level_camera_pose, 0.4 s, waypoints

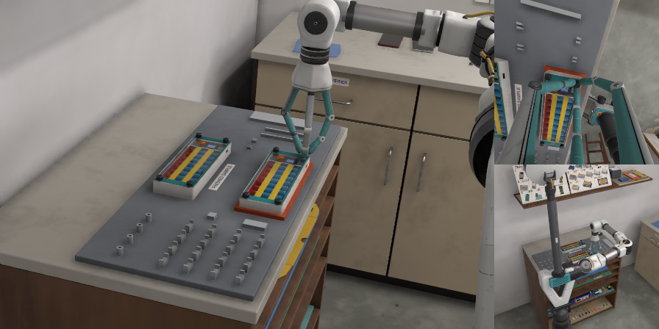R 172 702 1559, 0 100 0, 83 0 -56, 7, tips 0 -9 199, 10 6 199, -9 6 199. Base. Camera 757, 3 43 90, 100 -7 0
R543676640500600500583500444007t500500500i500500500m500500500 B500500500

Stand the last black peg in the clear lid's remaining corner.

R543678640500600500583500444000t500511497i482490493m517491493
